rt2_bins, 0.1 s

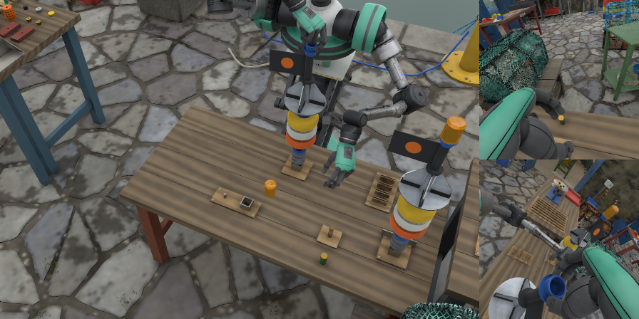R 367 76 645, -1 0 -100, 14 99 0, 30, tips 15 25 124, 24 69 125, 6 69 125, -10 41 57, -22 41 51. L 610 256 311, 23 -36 -90, -86 -51 -1, 44, tips 15 -18 125, 24 -76 126, 6 -77 126, -10 -40 66, -21 -39 59. Base. Camera 1598 433 1523, -58 -30 -76, -44 90 -2

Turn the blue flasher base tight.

0 129 128 128 128 128 90 216 128 128 128 128 128 128 128 128 128 128 129 127 128 128 128 128 128 128 128 128 128 139 128 128 128 128 128 128 128 128 128 128 128 128 128 128 128 128 128 128
